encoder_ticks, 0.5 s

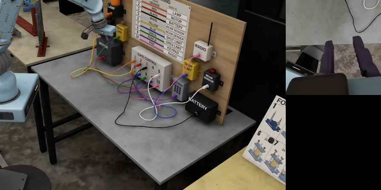R joints 22 20 44 107 -29 48 -34, 538 128 345, 28 14 -95, 76 -64 13, 30. Torso joints 577. Base. Camera 623 -1336 1004, 6 84 -55, 100 -4 5
2294,2272,2552,3271,1715,2592,1665,30,577,0,0,2048

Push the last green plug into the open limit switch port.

2300,2274,2548,3275,1715,2585,1659,30,577,0,0,2048
